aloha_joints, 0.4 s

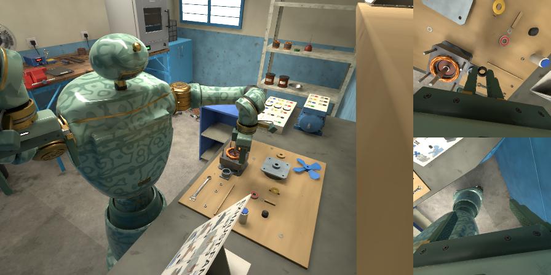R joints 154 64 -93 122 -105 147 -172, 318 -278 315, 0 0 -100, 0 -100 0, 110. L joints 98 58 -70 121 -133 133 45, 438 258 134, 1 0 -100, 51 -86 0, 19. Torso joints 239. Base. Camera 777 -272 633, -59 59 -56, 69 72 3
[1.714, 1.014, -1.222, 2.109, -2.318, 2.318, 0.784, 0.18, 2.685, 1.111, -1.619, 2.134, -1.827, 2.573, -3.007, 1.00, 0.239, 0.000, 0.000, 0.000]

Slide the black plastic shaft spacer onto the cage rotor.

[1.835, 1.235, -1.168, 2.262, -2.209, 2.449, 0.671, 0.13, 2.685, 1.111, -1.620, 2.134, -1.828, 2.573, -3.007, 1.00, 0.239, 0.000, 0.000, 0.000]
